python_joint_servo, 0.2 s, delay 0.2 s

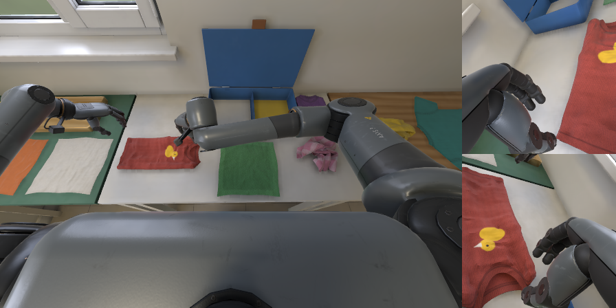R joints 64 27 -82 112 34 -65 61, 446 156 126, -1 -2 -100, 71 70 -2, 45, tips 17 16 123, 26 77 125, 6 78 125, -15 78 121. L joints -8 72 6 102 95 -63 -41, 485 461 128, -1 1 -100, -73 68 1, 45, tips 17 -16 124, 26 -77 125, 6 -78 124, -15 -77 121. Torso joints 672. Base. Head 0 63. Camera 113 0 626, 45 0 -89, 0 -100 0
right.servo_j([1.123, 0.469, -1.436, 1.946, 0.587, -1.131, 1.070])
right.gripper.move(0.045)
right.move_thumb(0.017, 0.016, 0.123)
right.move_index(0.026, 0.077, 0.125)
right.move_middle(0.006, 0.078, 0.125)
right.move_ring(-0.015, 0.078, 0.121)
left.servo_j([-0.144, 1.255, 0.111, 1.777, 1.663, -1.101, -0.721])
left.gripper.move(0.045)
left.move_thumb(0.017, -0.016, 0.124)
left.move_index(0.026, -0.077, 0.125)
left.move_middle(0.006, -0.078, 0.124)
left.move_ring(-0.015, -0.077, 0.121)
torso.move(0.672)
base.move(0.000, 0.000, 0.000)
head.move(-0.002, 1.099)

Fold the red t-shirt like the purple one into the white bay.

right.servo_j([1.110, 0.483, -1.441, 1.971, 0.560, -1.119, 1.071])
right.move_thumb(0.017, 0.015, 0.124)
right.move_index(0.026, 0.078, 0.125)
right.move_middle(0.006, 0.078, 0.124)
right.move_ring(-0.016, 0.078, 0.121)
left.servo_j([-0.154, 1.247, 0.124, 1.778, 1.674, -1.104, -0.754])
left.move_thumb(0.017, -0.015, 0.123)
left.move_index(0.026, -0.078, 0.125)
left.move_ring(-0.016, -0.077, 0.121)
